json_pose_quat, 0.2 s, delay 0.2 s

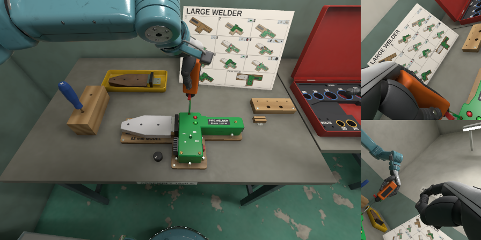R 461 -371 975, 37 72 -58, 26 52 81, 0, tips 33 78 95, 29 110 121, 6 40 65. L 539 17 977, 2 1 -100, -94 35 -2, 34, tips 25 -21 124, 23 -72 125, 5 -67 125. Base. Head 6 53. Camera 177 7 1265, 59 6 -80, 10 -100 0
{"right": {"position": [0.461, -0.371, 0.975], "rotation": [0.110, 0.208, 0.865, 0.444], "gripper": 0.000, "thumb": [0.033, 0.078, 0.095], "index": [0.029, 0.110, 0.121], "middle": [0.006, 0.040, 0.065]}, "left": {"position": [0.539, 0.017, 0.977], "rotation": [0.010, -0.569, 0.822, -0.002], "gripper": 0.034, "thumb": [0.025, -0.021, 0.124], "index": [0.023, -0.072, 0.125], "middle": [0.005, -0.067, 0.125]}, "base": [0.000, 0.000, 0.000], "head": [0.099, 0.932]}

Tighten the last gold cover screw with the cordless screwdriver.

{"right": {"position": [0.462, -0.371, 0.975], "rotation": [0.109, 0.208, 0.865, 0.444], "middle": [0.006, 0.040, 0.064]}, "left": {"position": [0.538, 0.018, 0.967], "rotation": [0.012, -0.566, 0.824, 0.002], "gripper": 0.018, "thumb": [0.021, -0.064, 0.107], "index": [0.021, -0.048, 0.118], "middle": [0.005, -0.050, 0.117]}, "head": [0.101, 0.932]}
